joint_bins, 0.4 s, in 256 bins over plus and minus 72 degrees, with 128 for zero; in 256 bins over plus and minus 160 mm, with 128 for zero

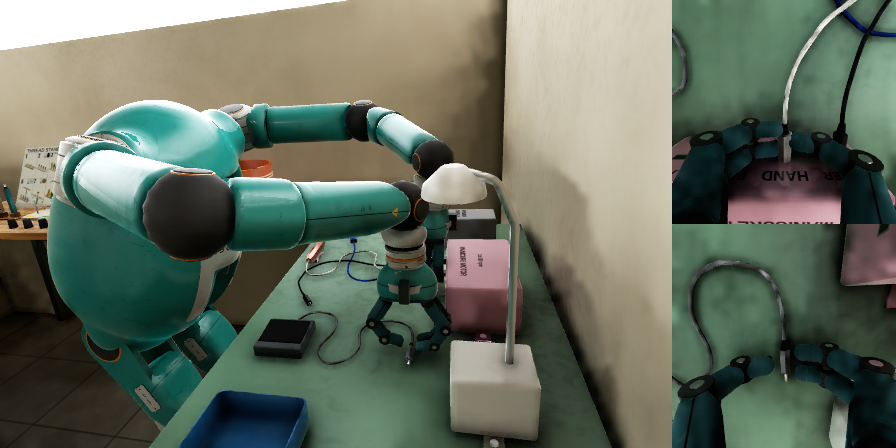R joints 97 59 -80 93 88 -78 55, 534 -186 14, 0 0 -100, 100 1 0, 19, tips 0 -18 128, 12 18 130, -12 18 130. L joints 108 33 -84 70 94 -80 -32, 565 18 37, -1 0 -100, 4 100 0, 5, tips 0 13 128, 12 -9 130, -12 -10 130. Torso joints 420. Base. Camera 608 -782 434, -27 91 -32, 96 25 -9

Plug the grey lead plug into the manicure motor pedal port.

126 126 127 126 126 130 128 43 128 127 129 128 128 129 128 129 129 128 128 128 128 128 128 128 0 128 128 128 128 128 128 128 128 128 128 128 128 128
